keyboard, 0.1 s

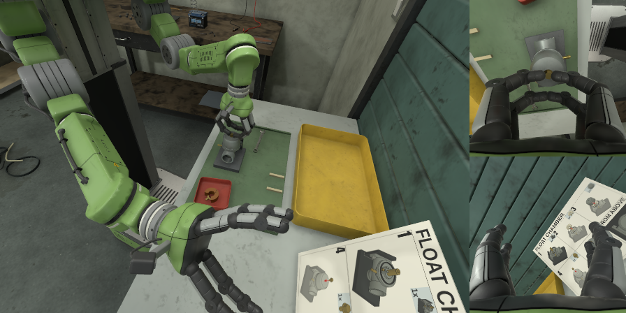R 57 298 87, 89 -11 -44, -18 80 -57, 126, tips 18 -74 147, 18 74 147, -18 74 147, -18 -74 147. L 31 473 554, 0 100 0, -89 0 45, 7, tips 18 12 131, 18 -11 131, -18 -6 129, -18 6 129. Base. Camera 591, 5 72 69, 100 -7 0

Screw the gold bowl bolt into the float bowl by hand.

L> d2 s3 e12 x7 thumb 0 3 2 index 0 -5 2 middle 0 -4 3 ring 0 4 3
